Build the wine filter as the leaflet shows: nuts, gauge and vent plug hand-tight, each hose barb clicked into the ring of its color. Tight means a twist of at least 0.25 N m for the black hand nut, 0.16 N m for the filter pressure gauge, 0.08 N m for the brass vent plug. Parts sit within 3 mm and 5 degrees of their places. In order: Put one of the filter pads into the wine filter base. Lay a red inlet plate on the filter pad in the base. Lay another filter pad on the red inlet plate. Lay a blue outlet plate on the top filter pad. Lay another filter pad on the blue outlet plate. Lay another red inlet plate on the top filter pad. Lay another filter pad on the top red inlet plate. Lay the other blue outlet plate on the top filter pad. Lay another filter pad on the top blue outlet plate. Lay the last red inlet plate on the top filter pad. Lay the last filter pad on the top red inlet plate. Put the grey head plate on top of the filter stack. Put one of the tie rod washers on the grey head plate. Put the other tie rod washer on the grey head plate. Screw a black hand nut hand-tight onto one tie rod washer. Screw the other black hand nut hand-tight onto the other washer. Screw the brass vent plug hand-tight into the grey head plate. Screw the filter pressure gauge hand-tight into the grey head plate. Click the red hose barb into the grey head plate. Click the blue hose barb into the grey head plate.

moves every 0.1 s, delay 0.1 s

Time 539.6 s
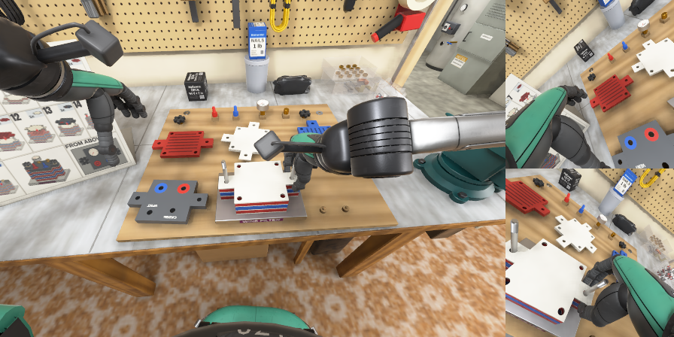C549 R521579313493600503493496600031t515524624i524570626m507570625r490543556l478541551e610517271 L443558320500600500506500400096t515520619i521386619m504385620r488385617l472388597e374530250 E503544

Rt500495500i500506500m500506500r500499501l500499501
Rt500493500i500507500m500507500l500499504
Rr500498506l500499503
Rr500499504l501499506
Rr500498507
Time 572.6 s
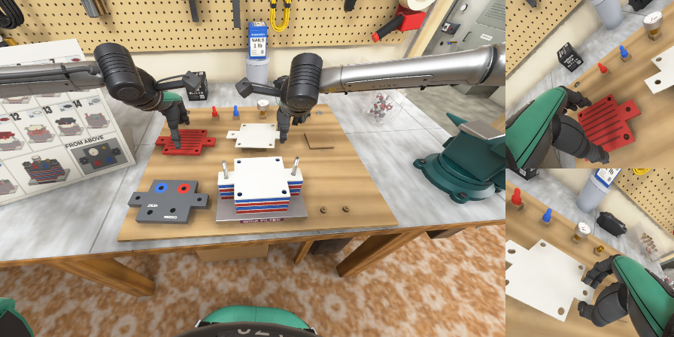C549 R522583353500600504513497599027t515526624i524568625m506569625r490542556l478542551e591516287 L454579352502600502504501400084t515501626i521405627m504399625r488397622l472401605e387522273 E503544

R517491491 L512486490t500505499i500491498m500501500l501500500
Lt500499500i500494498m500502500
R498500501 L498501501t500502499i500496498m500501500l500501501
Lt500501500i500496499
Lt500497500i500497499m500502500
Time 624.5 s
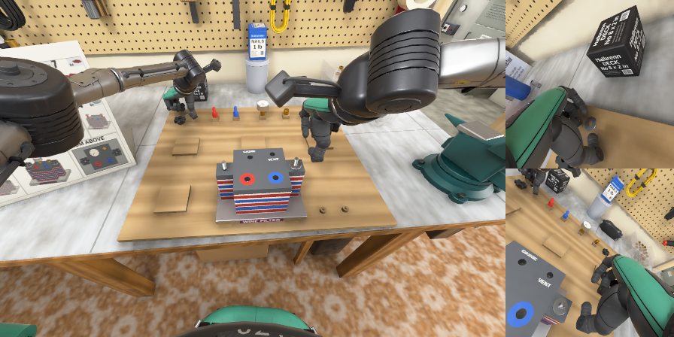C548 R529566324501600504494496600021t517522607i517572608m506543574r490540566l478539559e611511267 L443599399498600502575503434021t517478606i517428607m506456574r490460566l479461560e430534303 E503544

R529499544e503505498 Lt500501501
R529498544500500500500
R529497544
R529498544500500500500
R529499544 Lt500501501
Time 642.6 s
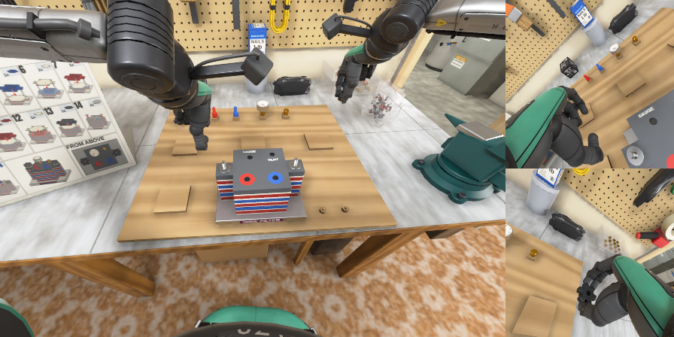C548 R556562365503600508517491598027t515527624i524570625m506569625r490543556l478542551e608512272 L476562327496600504506504400021t517478606i517428607m507457574r490460566l479461559e396509279 E503544

R471496457499513500500e490485502 L473501543500500499500
R470497457499513500500e487483504 L472501542499500499500
R469497457498513500500 L472501542
R470496457498513499500 L472501543500500499500
R470496457498513499500 L473501543500500499500
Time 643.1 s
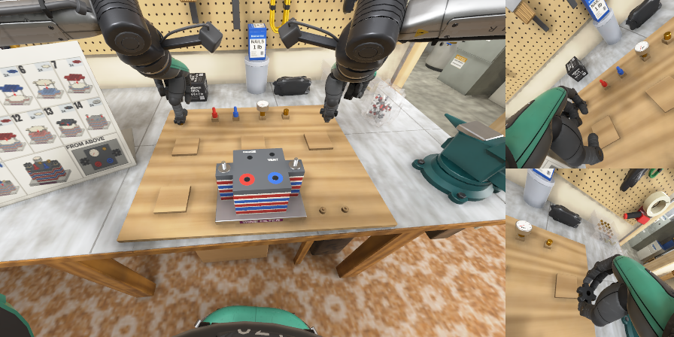C548 R541560342504600508540491591027t515527624i524570625m506569625r490543556l478542551e603505272 L461563350498600502506502400021t517478606i517428607m507457574r490460566l479461559e391515277 E503544

R470496457499513500500 L473501542500500499500e505501506
R471497457499513500500 L473501542500500499500
R473497461499512500500e470484510 L476500538
R476497466498510500500e470481505 L480500533500499499500
R483500476498507500500e476483501 L485500525
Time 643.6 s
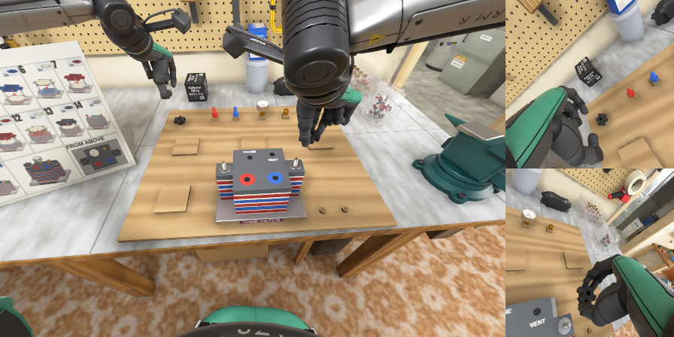C548 R526558320506600507560491580027t515527624i524570625m506569625r490543556l478542551e590497278 L447563372500600500506500400021t517478606i517428607m507457574r490460566l479461559e394517281 E503544

R490503485499504500500e483488499 L490500516
R496503493499502500500 L496499508
hold
hold
hold
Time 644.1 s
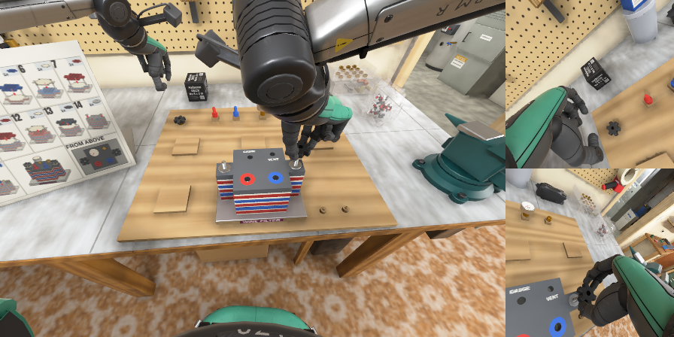C548 R521559312507600505566492575027t515527624i524570625m506569625r490543556l478542551e583491278 L442563380500600500507500400021t517478606i517428607m507457574r490460566l479461559e397517283 E503544

R498501499501500499500
R496502498503500499500
R497501499
hold
hold
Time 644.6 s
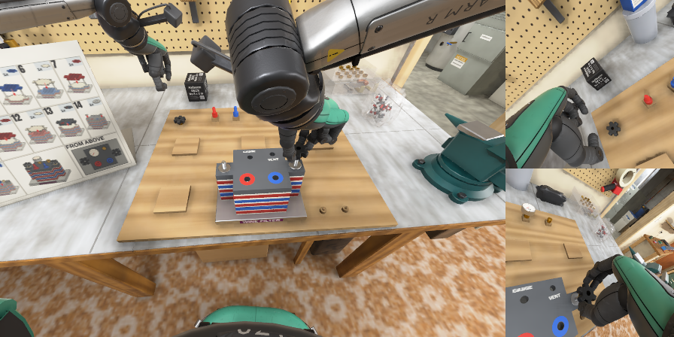C548 R520560312508599507566489575027t515527624i524570625m506569625r490543556l478542551e581491278 L442563380500600500507500400021t517478606i517428607m507457574r490460566l479461559e397517283 E503544

hold
R500502500499500500500
R501504500498500501500
R501506500
R501506500
hold
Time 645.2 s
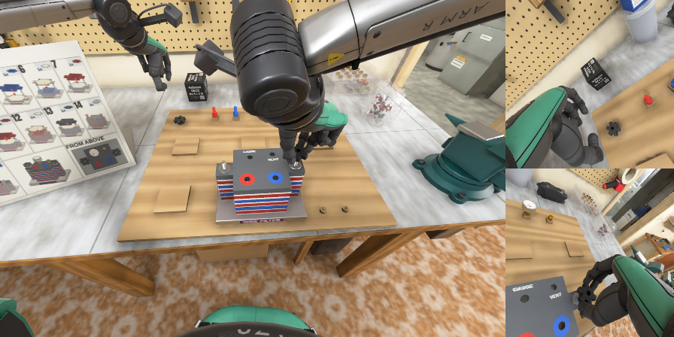C548 R520561312507600506566491575027t515526624i523569625m506568625r490543556l478542551e582492279 L442563380500600500507500400021t517478606i517428607m507457574r490460566l479461559e396517283 E503544

R500501500
hold
hold
R500502500
R500504500
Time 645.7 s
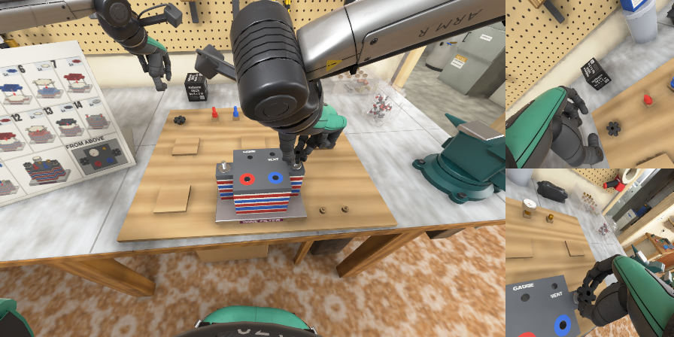C548 R520562312507600506566491575027t515526624i523569625m506568625r490543556l478542551e581492279 L442563380500600500507500400021t517478606i517428607m507457574r490460566l479461559e396517283 E503544

R500506500
R500506500500503500500
R501503500500514499500e483493502
R501502500500529499500e466480497
R500501501500544499500e457483499
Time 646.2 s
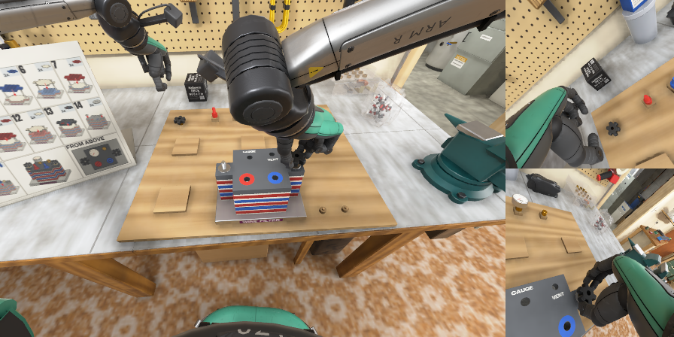C548 R520565312507600504575491565027t515527624i524570625m506569625r490543556l478542551e578492280 L442563380500600500507500400021t517478606i517428607m507457574r490460566l479461559e396518283 E503544

R501501501500554499500
R501501501500558499500e470509513
R501501501500558499500
R501501500501559499500
R501501500500559499500
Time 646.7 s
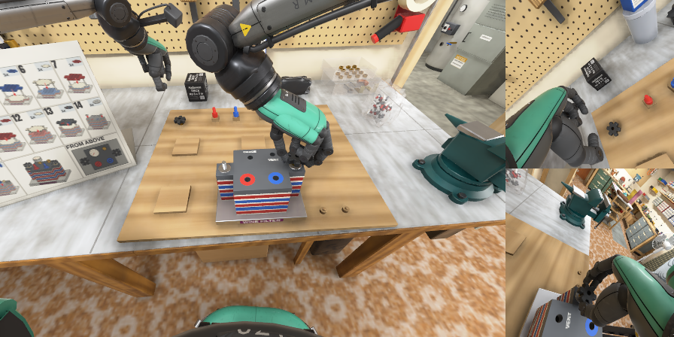C548 R520565312508600496596491472027t514527624i524570625m506569625r490543556l478542551e561491284 L442563380500600500507500400021t517478606i517428607m507457574r490460566l479461559e397517283 E503544

R502501500500559500500
R502501500500559500500
R501501500500559500500e529514504
R501501499499558500500
R501501499499559500500
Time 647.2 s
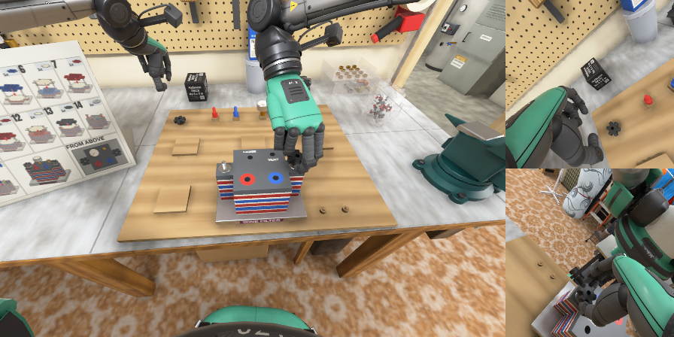C548 R520565312501600492521492402027t514527624i524570625m506569625r490543556l478542551e568497287 L442563380500600500507500400021t517478606i517428607m507457574r490460566l479461559e397517283 E503544

R501501499499559500500e548503484
R501501498500559501500e555506478
R501501498500559501500e558511472
R500501498499559501500e555510465
R500501499499559501500e550510461
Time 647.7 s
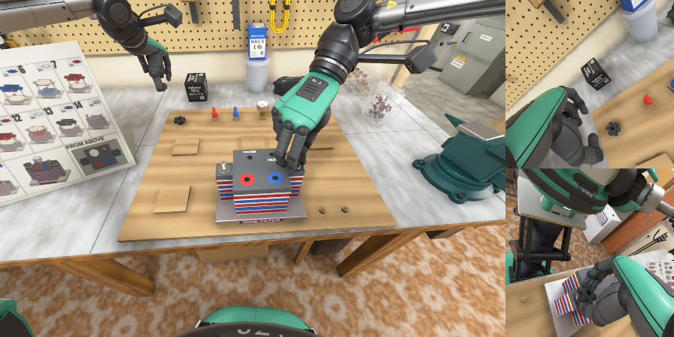C548 R520565313494600496424493436027t514527623i524570625m506569625r490543556l478542551e593500278 L442563380500600500507500400021t517478606i517428607m507457574r490460566l479461559e396517283 E503544

R499501498500558501500e543510459
R499501498501556501500t505521493i498489497m500489496
R499500499500548502500t502508498i499496499m500496499e517491466
R498500499500538502500t500499500i500501500m500501500e509490475
R498500499500523502500i500501500
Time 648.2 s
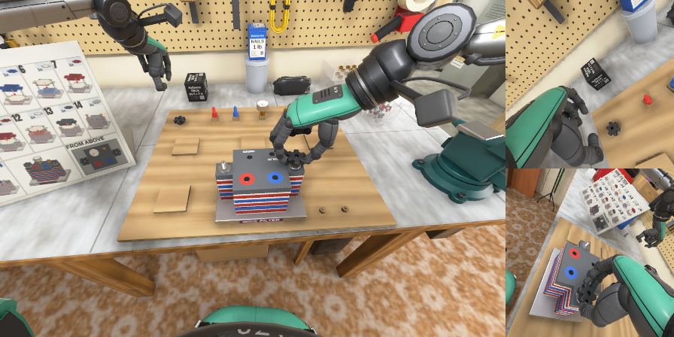C548 R520565313493600503404492526029t514526624i523570625m507569625r490543556l478542551e611500258 L442563380500600500507500400021t517478606i517428607m507457574r490460566l479461559e396518283 E503544

Rt500499500i500502500m500502500
R499500499t502499500i500503500m500502500
Rt502495500i500505500m500505500r500499501l500500501
Rt503493501i500505500m500506500r500498504l501498503
Rt504493501i500503500m500504500r500499503l501497504
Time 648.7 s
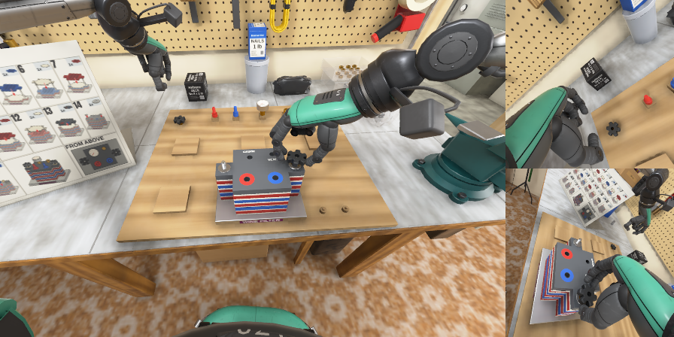C549 R520565312492600504408491539039t512520624i523575625m507574625r490543556l478542551e612498254 L442563380500600500507500400021t517478606i517428607m507457574r490460566l479461559e396517283 E503544

R500500500500497500500r500499506l500499503
R500500501500485499500t501499500l500500502
R501500502500471499500t500501500r500500504l500500502
R501500503500456500500r500500502
R501500502500447501500r500500502l500500502
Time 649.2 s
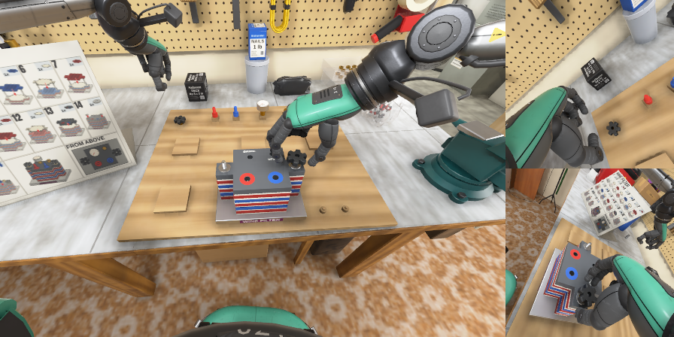C548 R520565313492600502401492510045t515516624i523577625m507577625r490541563l478540556e613503259 L442563380500600500507500400021t517478606i517428607m507457574r490460566l479461559e396517283 E503544

R500500501499443501500
R499500500499442500500r500500502l501500502 L499500500
R498500500500441500500r500499501
R499500500500442500500r500499501e451502537
R499500500500442499500l500499501
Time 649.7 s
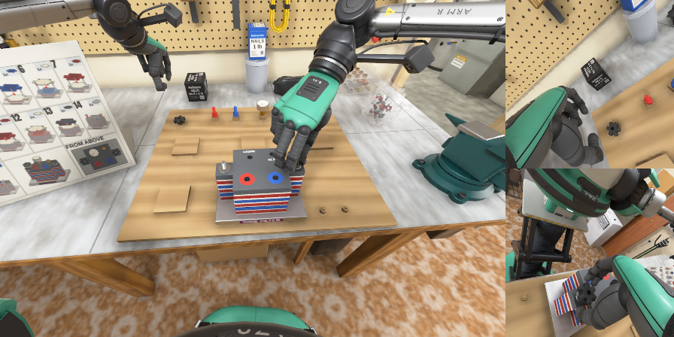C548 R520565313493600494443491418045t515517624i523577625m507577625r490540566l479540559e598512281 L442563380500600500507500400021t517478606i517428607m507457574r490460566l479461559e397517283 E503544

R499500500500442499500
R499500500500442499500e453494517
R499499500500442498500e452473505
R500498499501442498500e456464497
R500498499501442499500e467468492
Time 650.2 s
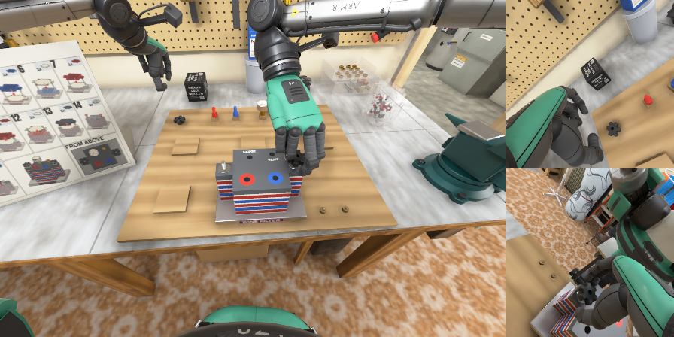C549 R520565312502600491544491411045t515517624i523577625m507577625r490540566l478539560e573509291 L442563380500600500507500400021t517478606i517428607m507457574r490460566l479461559e396518283 E503544

R500500499501442499500e477471488
R501500500501442499500e487473486
R502499500501442499500
R501499500501442499500e512483487
R500499500501442500500e516477480
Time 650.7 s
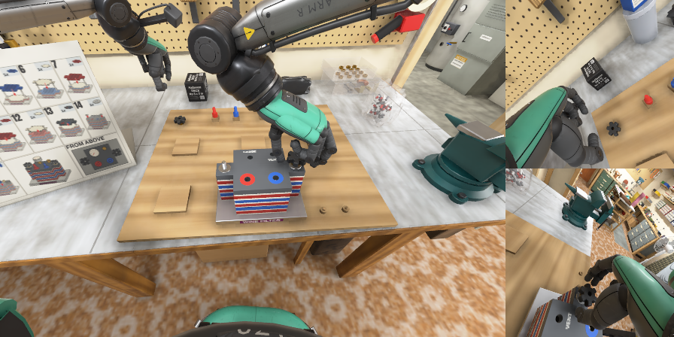C548 R520565312508600497600491496045t515517624i523577625m507577625r490540566l478539560e564495286 L442563380500600500507500400021t517478606i517428607m507457574r490460566l479461559e397517283 E503544

R501498499501442500500e525478477
R501499499501442500500
R500500499500442500500
R501500499500442501500
R501499499500444501500t500504500i500497500m500496500
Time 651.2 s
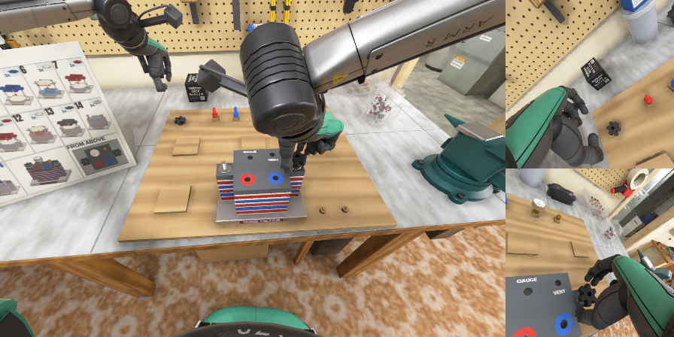C548 R520565313506600506550492586045t515517624i523577625m507577625r490540566l478539560e581488277 L442563380500600500507500400021t517478606i517428607m507457574r490460566l479461559e397518283 E503544

R500499499501453501500t500509500i500491500m500491500
R500499499501464501500t500502500i500499500m500499500
R500500500501480501500t500508499i500498500m500498499r500500499l501500499
R500500501t501518495i499495498m499494497r500500497l501500497
Rt502528492i499488497m499488496
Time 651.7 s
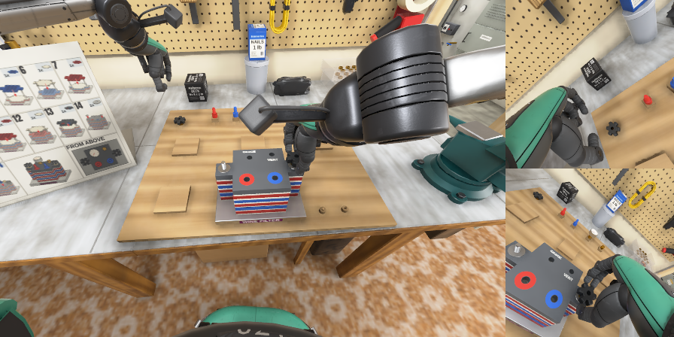C548 R520565313501600509488491599035t516522624i523572625m507571625r490540566l479539559e605499266 L442563380500600500507500400021t517478606i517428607m507457574r490460566l479461559e396518284 E503544

R499499502500504500500t502525492r500500497l501501497
R499499501500516500500t504525492i499486497m500488496r500500497l501501497
R499499501500531501500e466480517
R499499502500545500500r500500497l500500498
R499499502500555500500t505525492l500500498
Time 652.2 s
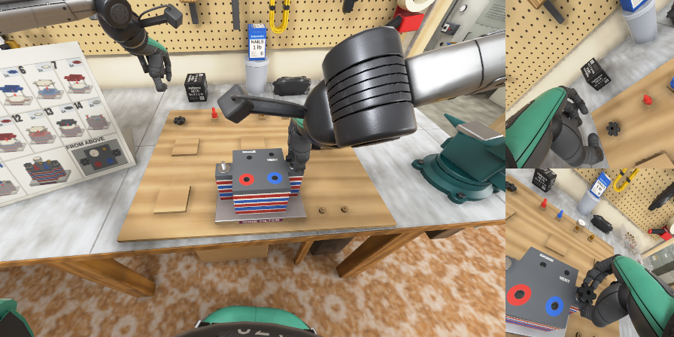C548 R520565313503600508519491598027t514526624i523569625m506568624r490540561l479540554e598495270 L442563380500600500507500400021t517478606i517428607m507457574r490460566l479461559e396517283 E503544

R499499502500559499500t505528491i499487497m499488497r500501497l500500498e439487524
R499499502500559499500e442489517
R499499502501559499500e447491510
R500499503501559499500t508528491m500487496r500501498l500501499
R500499503501559499500t509529491i498488497m500486495e470509512
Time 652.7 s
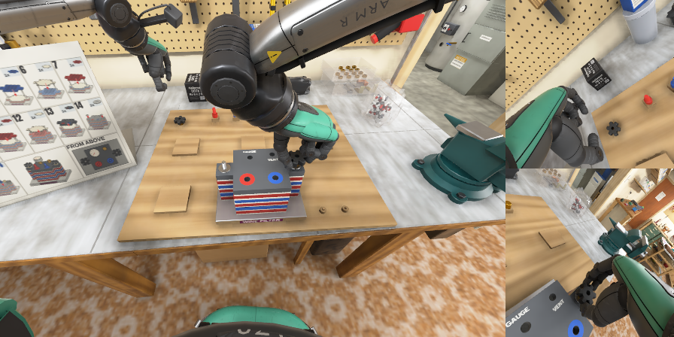C548 R520565312509600501594491532024t512527624i524565625m505567625r490541558l479540552e569487280 L442563380500600500507500400021t517478606i517428607m507457574r490460566l479461559e397517284 E503544

R500499504500559499500
R501499504500559500500t508527491r499502499l500501499
R502500504501560500500t507523493i499490497m500488496
R503500504501560499500t507518495i499492498m501490497
R503500503500559499500t507515496i499494498m501492497
